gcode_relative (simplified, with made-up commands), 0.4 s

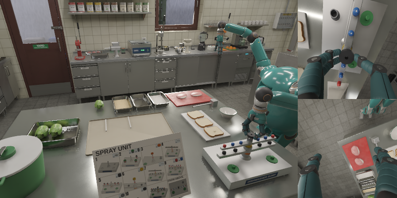R 386 -456 442, 0 0 -100, 0 100 0, 126, tips 0 -75 146, 12 74 147, -12 74 147. L 461 548 208, 0 -1 -100, -45 89 -1, 28, tips 0 22 145, 12 -23 146, -12 -23 146. Base. Camera 973 1376 812, 4 -90 -44, -100 -4 0

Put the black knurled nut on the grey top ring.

T2 G91 G1 X-0.3 Y0.8 Z-2.7 A0.0 B0.0 C0.0 S13.3
